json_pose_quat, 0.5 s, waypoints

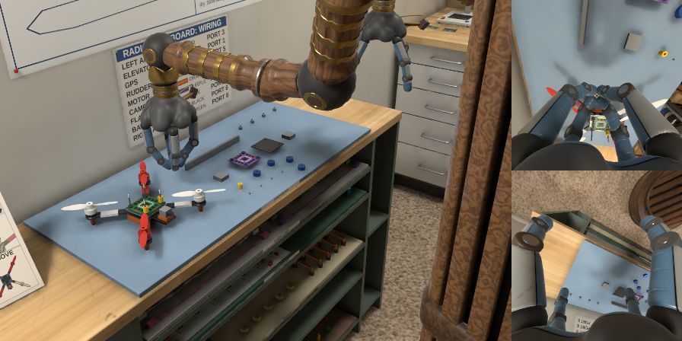R 602 -354 1061, 0 0 -100, 0 100 0, 195, tips 0 -110 179, 109 0 179, 0 109 179, -109 0 179. L 681 255 950, 1 0 -100, -29 -96 0, 6, tips 0 13 178, 12 0 179, 0 -13 179, -13 0 179. Base. Camera -449 736 1598, 73 -47 -49, -55 -83 -3
{"right": {"position": [0.602, -0.354, 1.061], "rotation": [0.001, 0.000, -1.000, -0.001], "gripper": 0.195, "thumb": [0.000, -0.110, 0.179], "index": [0.109, 0.000, 0.179], "middle": [0.000, 0.109, 0.179], "ring": [-0.109, 0.000, 0.179]}, "left": {"position": [0.681, 0.255, 0.950], "rotation": [0.000, -0.990, 0.144, -0.004], "gripper": 0.006, "thumb": [0.000, 0.013, 0.178], "index": [0.012, 0.000, 0.179], "middle": [0.000, -0.013, 0.179], "ring": [-0.013, 0.000, 0.179]}, "base": [0.000, 0.000, 0.000]}

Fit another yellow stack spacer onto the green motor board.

{"right": {"position": [0.602, -0.353, 1.061], "rotation": [0.001, 0.000, -1.000, 0.000]}, "left": {"position": [0.637, 0.357, 0.975], "rotation": [0.000, -0.931, 0.365, 0.000], "gripper": 0.000, "thumb": [0.000, 0.004, 0.175], "index": [-0.001, 0.000, 0.172], "middle": [0.000, -0.001, 0.172], "ring": [-0.001, 0.000, 0.172]}}
